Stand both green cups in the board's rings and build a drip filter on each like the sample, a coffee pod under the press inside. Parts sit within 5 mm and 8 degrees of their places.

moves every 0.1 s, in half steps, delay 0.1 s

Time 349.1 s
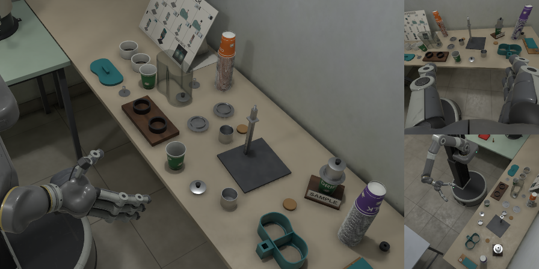C546 R459717415563547562563516424153t500408676i530590678m500590678r470590678e374624438

hold
Ri500503499r500503499
Ri500513494r500513494
Ri500520490r500520490
Ri500527483r500527483
Ri500521485r500521485
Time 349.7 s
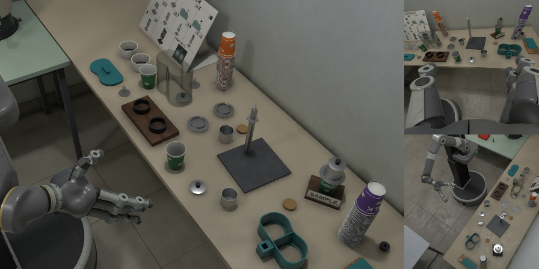C546 R459717415563547562563516424153t500408676i530606671m500590678r470606671e374624438

Ri500514489r500514489
Ri500507494r500507494
hold
Rt500501500m500499500
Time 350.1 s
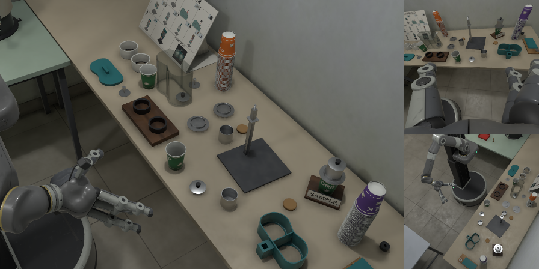C546 R459717415563547562563516424153t500407676i530624658m500590678r470624658e374624438

R505500516499504503500t500509500m500491500
R510498541498508508500t500512500m500488500
R514502561496514514500t500511499m500489499
R517510569493522520500t500509499m500490499
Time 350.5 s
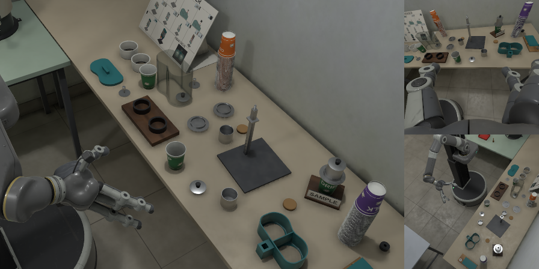C546 R461717420564550559559518421139t500417677i530625657m500579679r470625657e374621442

R516516567492526523500t500507500m500489500
R514518564491528524500t500507500m500488500
R514520561491528524500t500507500m500488500
R516522560491528524500t500507500m500488500
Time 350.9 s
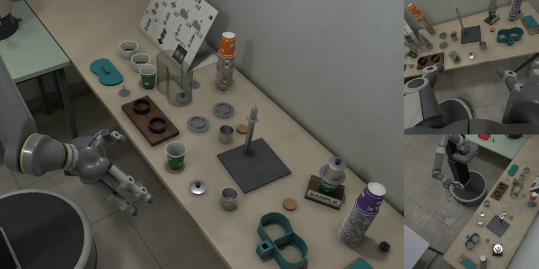C546 R464721434564564543538521410117t500426676i530625657m500566678r470625657e373612459

R516524560489526525500t500508500m500489500
R518526559489526525500t500508499m500495500
R518526559488526523500t500509499m500496500
R519528561488526523500t500509500
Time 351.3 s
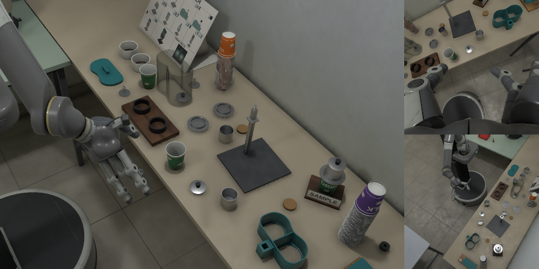C546 R468727447558577525515520403097t500435676i530625657m500555678r470625657e371607473

R520526558487524521500t500509500
R521526552489520518500t500504501i500498502m500489500r500498502
R519526549490518515500t500501500i500501500m500499500r500501500
R519526549489518513500t500502500
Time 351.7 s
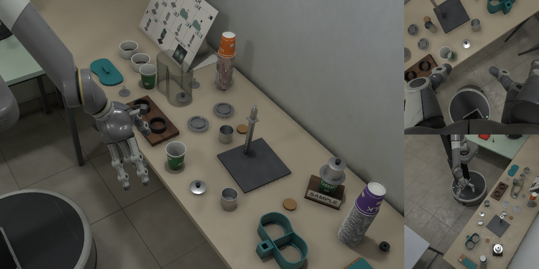C546 R472734459549587509496513401083t500442676i530624657m500549678r470624657e372606482

R521528552490516510500t500503500
R522530554489512509500e534510538
R524534558490510506500e536512542
R530544568489508497500e544518553
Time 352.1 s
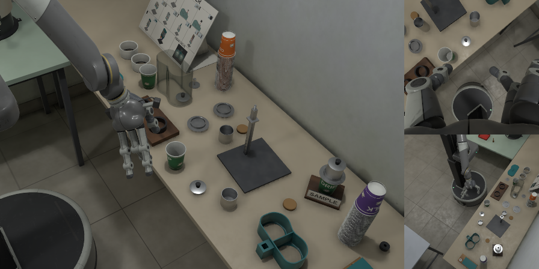C546 R476740470543590497485504401084t500444676i530624658m500552678r470624658e378607490

R533552578487502489500i500501499r500501499e549524557
R534556575488492479500
R532554563493486472500
R523548544497482467500
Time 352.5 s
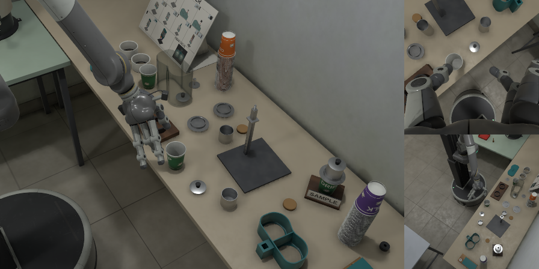C546 R484751486552585491487497401084t500445676i530624658m500552678r470624658e389612500

R519542537499480466500
R516538532502480467500
R517542529504480467500e565552453
R517546525505480469500
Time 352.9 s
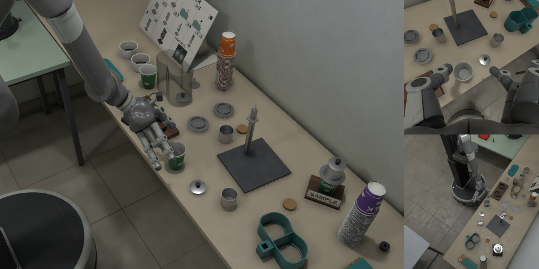C546 R489760495571570500502498400084t500445676i530623658m500552678r470623658e400619491

R513548523504482475500
R509546516503490482500
R506540510502494487500
R504524502
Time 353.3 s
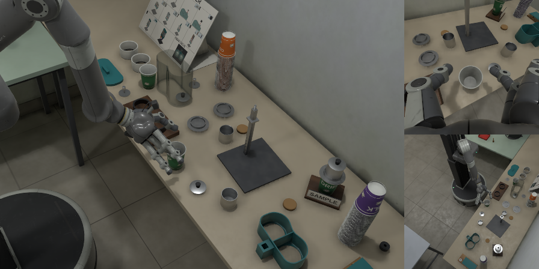C546 R492770500581558510512499401084t500445676i530623658m500552678r470623658e414632484

hold
hold
hold
R499522498
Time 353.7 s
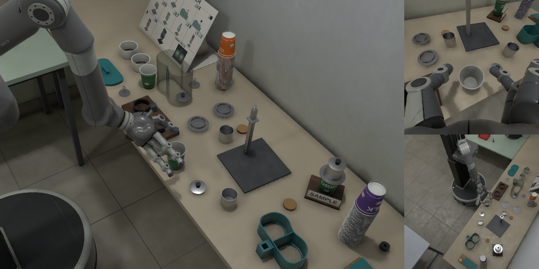C546 R492772500582556510513499401084t500445676i530623658m500552678r470623658e418636483

R498544497
R498554497
R499552498
R497542499
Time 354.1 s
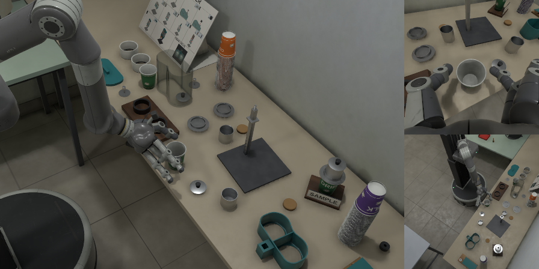C546 R492781500582556510513499401084t500445676i530623658m500552678r470623658e422643482

R497530499
R499514498
hold
hold
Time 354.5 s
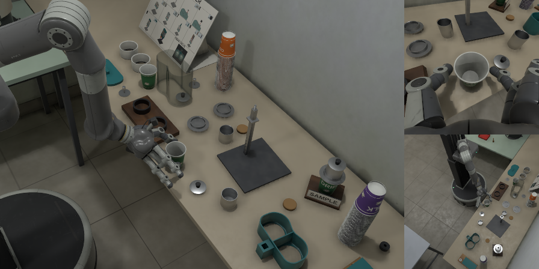C546 R492786499582556510513499401084t500445676i530623658m500552678r470623658e426650480

hold
Rt500508500m500492500
Rt500511500m500489500
Rt500506500m500495500
Rt500503499i500499500m500495499r500499500
Rt500503500i500501499m500497500r500501499
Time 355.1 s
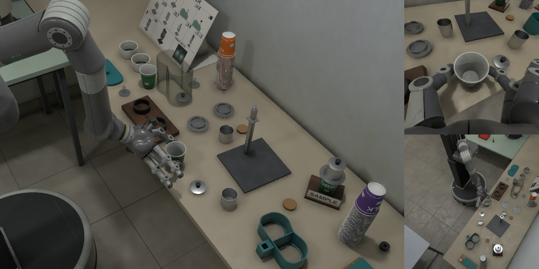C546 R492786499582556510513499401068t500453676i530623658m500544678r470623658e426649480

Rt500502500m500497500
Rt500503500i500501499m500496500r500501499
Rt500501500i500504497m500498500r500504497
R495492507t500504500i500501499m500496500r500501499
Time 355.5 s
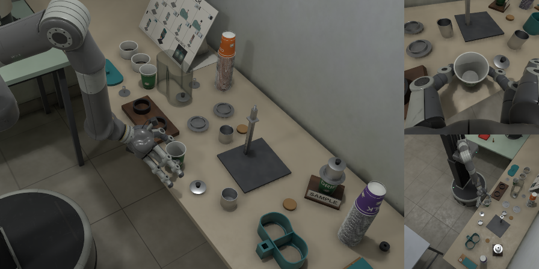C546 R492786499582556510513499401062t500455676i530620661m500540678r470620661e426649480

R489478518502498499500t500502500i500504497m500498500r500504497
R481460534502494499500t500503500i500499501m500496500r500499501
R472448551500488500500i500497503m500497500r500497503
R465444564500484500500e465444532
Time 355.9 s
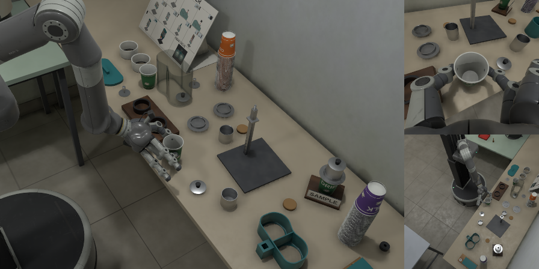C546 R489780505582556513516500401060t500456676i530623659m500539678r470623659e424645482

R462446570500482500500
R463454577500482500500t500501500m500498500
R465466583500484500500i500501499r500501499
R468484585500488500500m500499500
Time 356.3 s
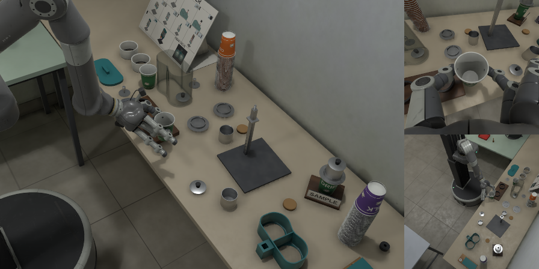C546 R480769521580556524529499404060t500456676i530620661m500539678r470620661e416634488

R473500581500494500500
R480510565
R485514550
R492510530
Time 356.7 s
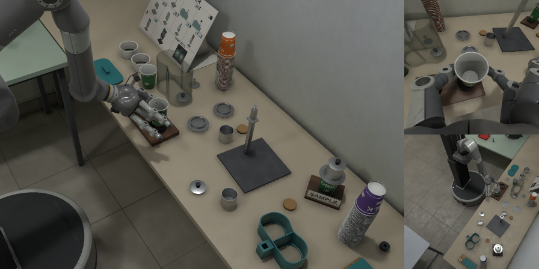C546 R475769537578556527533499405060t500456676i530621660m500539678r470621660e416633497

R495504512500498500500
hold
hold
Ri500501499r500501499
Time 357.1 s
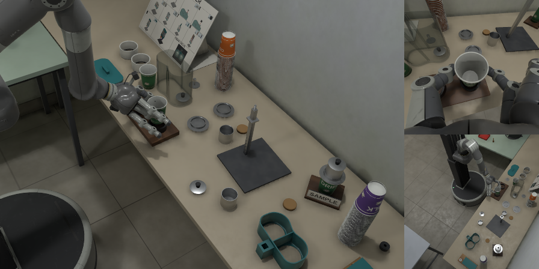C546 R474770540578556527533499406060t500456676i530621660m500539678r470621660e417635500

R502506499
R502516499
R499522498
R500518500
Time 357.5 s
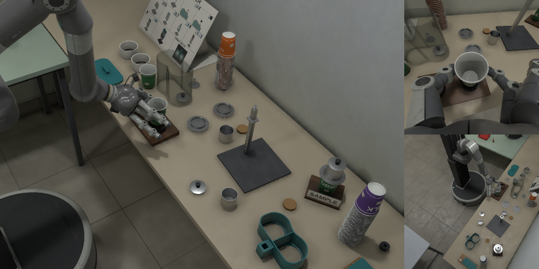C546 R474772540578556527533499406060t500456676i530622659m500539678r470622659e418636500

R500518500
R500524500
R499526498
R500520500
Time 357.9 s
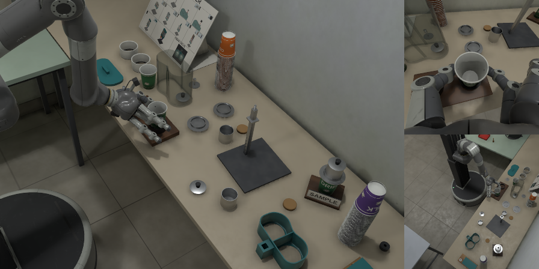C546 R474777540578556527533499406060t500456676i530622659m500539678r470622659e422641500

R500514500
R500508500
hold
R499502498
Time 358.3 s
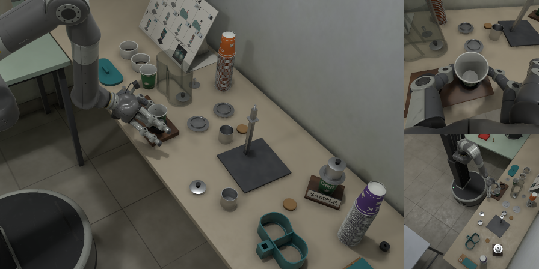C546 R474780540578556527533499406060t500456676i530622659m500539678r470622659e424645500

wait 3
Rt500500499
Rt500501500m500499500
Rt500498500m500502500
Rt500497500m500503500
Rt500495500m500505500
Rt500492500i500501499m500509500r500501499
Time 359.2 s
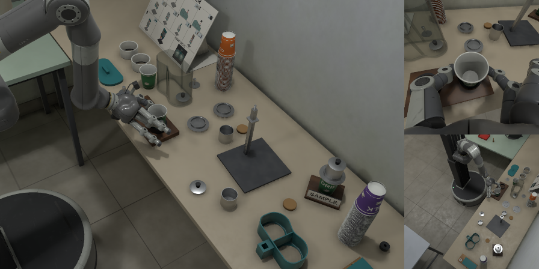C546 R474780539578556527533499406062t500455676i530622659m500540678r470622659e424645500

Rt500491500i500502499m500511500r500502499
Ri500502498r500502498
hold
Ri500501499r500501499
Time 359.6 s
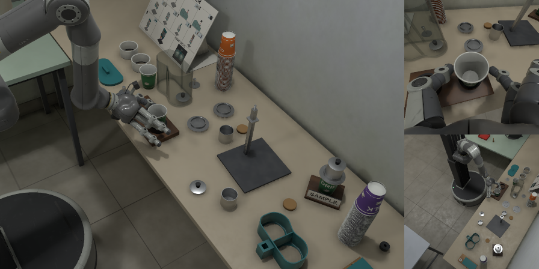C546 R474780539578556527533499406081t500447676i530624658m500551678r470624658e424645500

R499486503i500505496r500505496
R499458505
R497434518500498500500i500502498r500502498
R494422541500494500500
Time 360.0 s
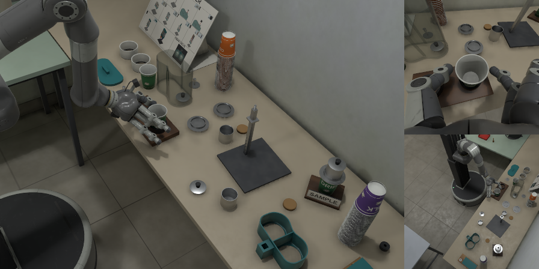C546 R474776540578556527533499406084t500446676i530625657m500552678r470624657e422641500

R488430567500490500500
R484450588500490500500
R481472603500490500500
R480490606500490500500
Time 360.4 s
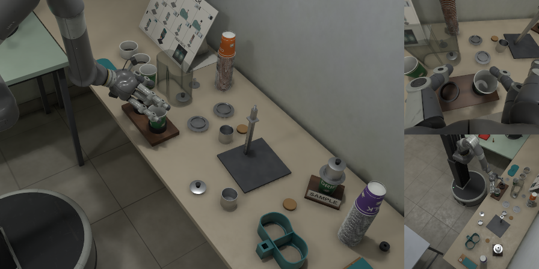C546 R471762553576556532539500408084t500445676i530625657m500552678r470624657e410628505

R479500607500492500500
R478508605500492500500
R476514606
R478520605500496500500
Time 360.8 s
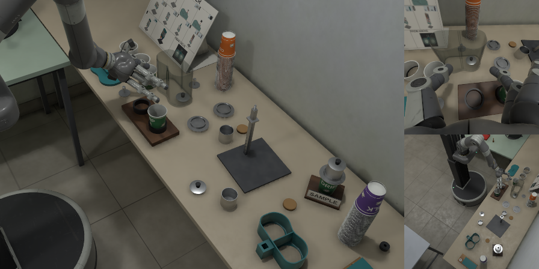C546 R466761577574556537545499411084t500445676i530624657m500552678r470624657e408630518

R479526600500496500500
R480530590
R484532572502498499500
R490530550
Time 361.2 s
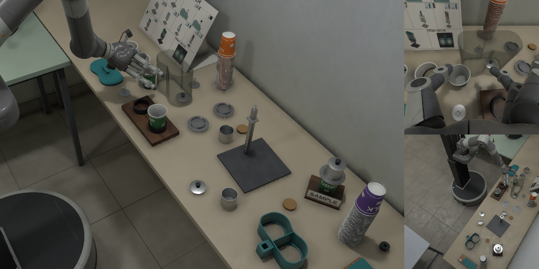C546 R462767599573556539547499412084t500445676i530624657m500552678r470624657e409638532

R495522528
R500510512
R499502503
hold
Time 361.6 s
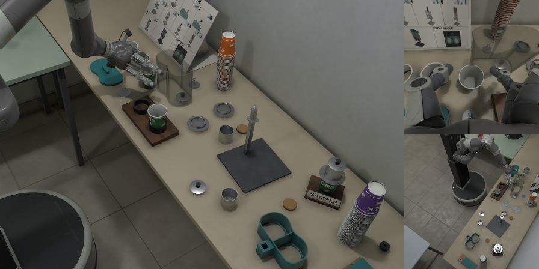C546 R460771606573555539547500412084t500445676i530624657m500552678r470624657e411643538

hold
R500522500
R499544498497498499500
R500556500
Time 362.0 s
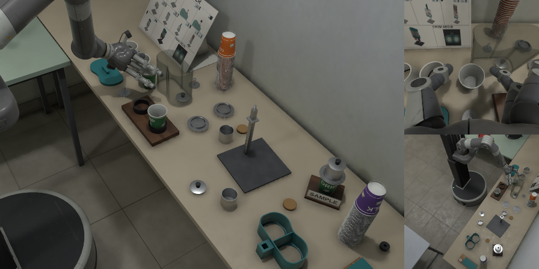C546 R460775606573556539548500412084t500445676i530624657m500552678r470624657e411645539

R500554500
R499542498
R500528500
R497514499
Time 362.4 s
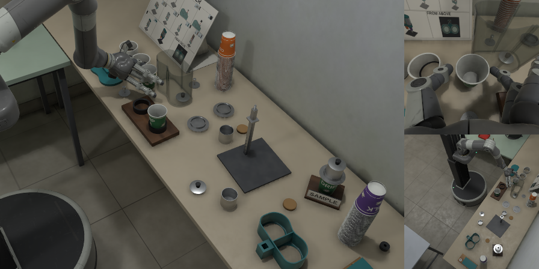C546 R460785606573555539548498412084t500445676i530624657m500552678r470624657e415655542

hold
hold
hold
Rt500504500m500496500
Rt500512500m500488500
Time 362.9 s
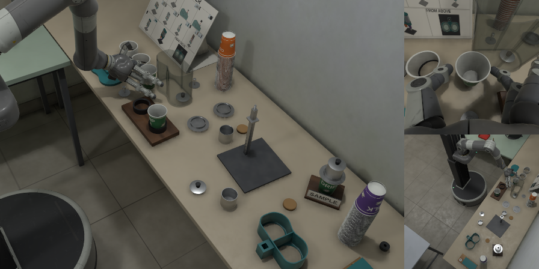C546 R460786606573556539548499412084t500445676i530624657m500552678r470624657e416656543

Rt500503500i500498502m500495500r500498502
Rt500502500i500500499m500498500r500500499
Rt500505500i500500499m500496500
Rt500505500i500501499r500501499
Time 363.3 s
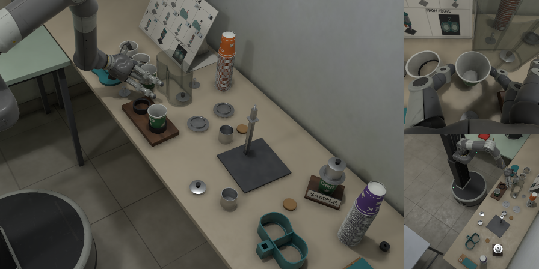C546 R460786606573556539548499412071t500451676i530623658m500546678r470623658e416656543

Rt500505500
Ri500499501m500496499r500499501
R500498500t500503499i500494505m500495499r500494505
R495482496500502500500t500501500i500501500m500499500r500501500
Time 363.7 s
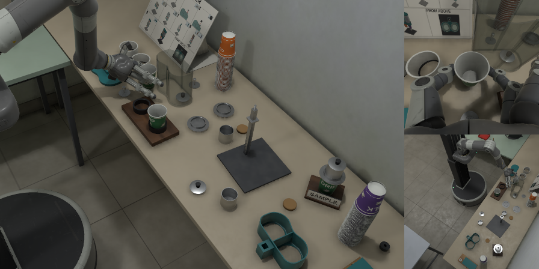C546 R460786606573556539548499412061t500456676i530624658m500540678r470624658e416656543

R486462487500506500500m500501500
R475444468500514500500
R472438447500524500500t500501500m500501500
R475444429500528500500
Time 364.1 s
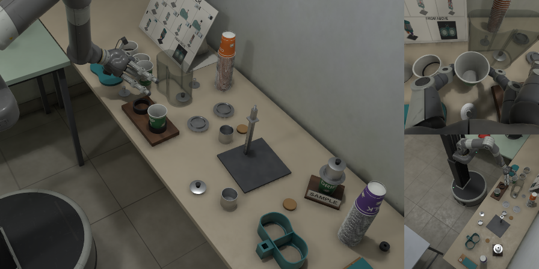C546 R456777601576556534542499409061t500457676i530624657m500541678r470624657e412649542

R480454417500532500500
R488468408500532500500
R498480404500528500500
R510494409499520498500m500499500e503488477
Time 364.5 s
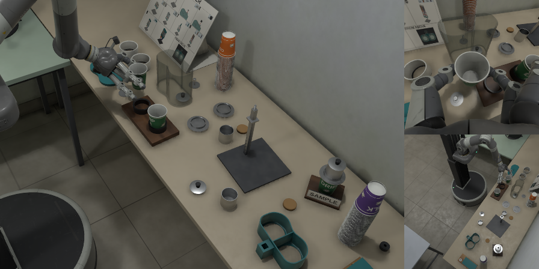C546 R452768582581556517521500402062t500457676i530625657m500541678r470625657e405637538

R517506418499514498500
R518514439500508500500
R514516460500504500500
R509510479
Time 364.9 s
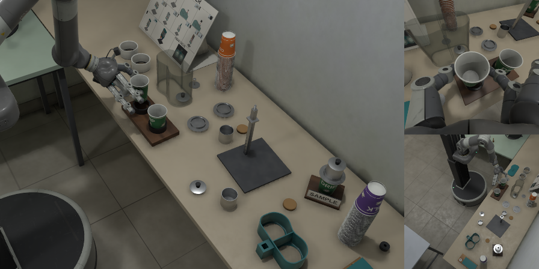C546 R456769567582556510513500401061t500457676i530625657m500541678r470625657e407636533

hold
hold
R498500501
hold
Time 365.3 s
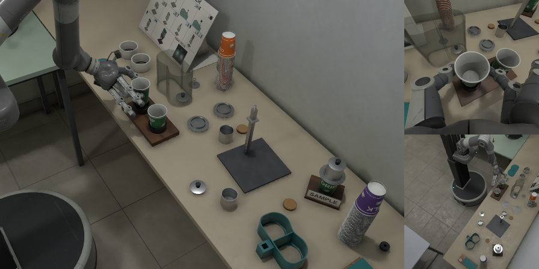C546 R457770565583555510512500401061t500457676i530625657m500541678r470625657e408637533

R500502500
R499512498
R501520497
R501522497
R499518498
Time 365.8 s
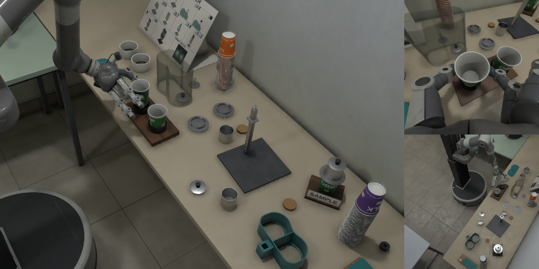C546 R456772565583556510512500401061t500457676i530625657m500541678r470625657e409639534

R500522500
R500526500
R500524500
R500516500
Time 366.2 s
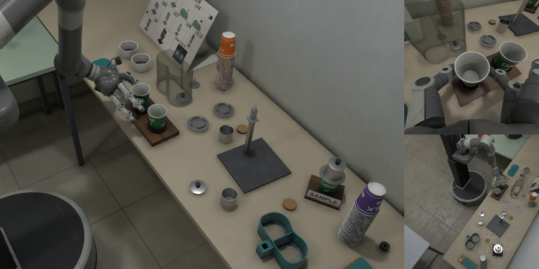C546 R456778565583555510512500401061t500457676i530625657m500541678r470625657e412644536

R500510500
R500506500
hold
hold
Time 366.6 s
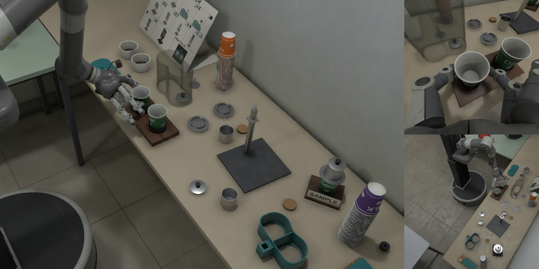C546 R457780565583555510512500401061t500457676i530625657m500541678r470625657e413646537

hold
Rt500492500m500508500
Rt500489500m500511500
Rm500510500
hold
